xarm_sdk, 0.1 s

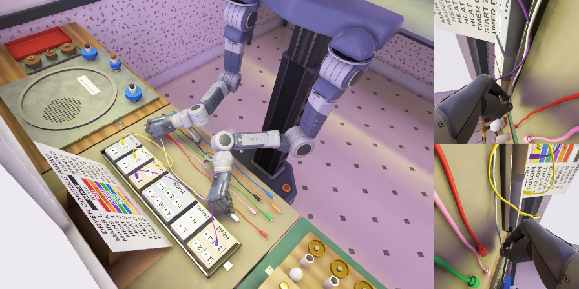R 491 -269 32, 2 -82 -57, 100 0 3, 0, tips 13 36 126, 17 50 125, 6 44 66, -10 42 59, -22 40 54. L 519 206 40, -5 75 -66, -100 -9 -3, 0, tips 14 -39 125, 16 -54 126, 7 -44 67, -10 -42 59, -22 -40 54. Base. Camera 883 437 920, -47 -41 -78, -71 70 7
right.set_servo_cartesian([491.0, -269.2, 32.0, 177.0, 55.1, 87.7])
right.set_gripper_position(0)
right.move_thumb(13.3, 35.6, 125.8)
right.move_index(16.9, 49.6, 125.0)
right.move_middle(6.1, 43.7, 66.5)
right.move_ring(-10.4, 42.0, 59.0)
right.move_little(-21.6, 40.4, 53.7)
left.set_servo_cartesian([519.5, 206.1, 39.7, -177.1, 48.5, -82.5])
left.set_gripper_position(0)
left.move_thumb(14.0, -38.8, 124.8)
left.move_index(16.2, -53.9, 126.3)
left.move_middle(6.6, -44.1, 66.6)
left.move_ring(-10.3, -42.0, 58.9)
left.move_little(-21.8, -40.3, 53.9)
base.move(0.0, 0.0, 0.0)

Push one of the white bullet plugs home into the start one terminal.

right.set_servo_cartesian([461.4, -263.8, 37.5, 177.2, 55.1, 87.7])
right.move_thumb(15.4, 48.4, 122.4)
right.move_index(17.6, 43.2, 122.4)
right.move_middle(6.1, 43.7, 66.2)
right.move_ring(-10.4, 42.0, 59.8)
right.move_little(-20.8, 40.1, 53.3)
left.set_servo_cartesian([521.1, 204.2, 56.7, -177.8, 41.8, -82.5])
left.set_gripper_position(5)
left.move_thumb(15.1, -46.4, 122.5)
left.move_index(17.4, -45.2, 123.6)
left.move_middle(6.6, -44.1, 66.7)
left.move_ring(-10.5, -42.2, 58.7)
left.move_little(-21.3, -40.3, 54.0)
base.move(0.0, 0.1, 0.0)
